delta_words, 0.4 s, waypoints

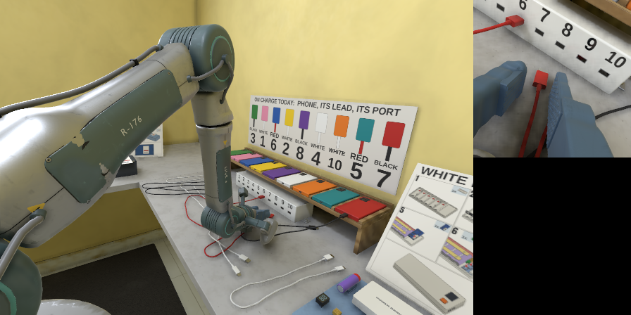R 112 405 705, 57 35 74, 81 -9 -58, 28. Base. Camera 426, 1 28 96, 100 -4 0

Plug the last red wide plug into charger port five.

R right 15 down 3 away 13 cw 13 close 8 B501499500
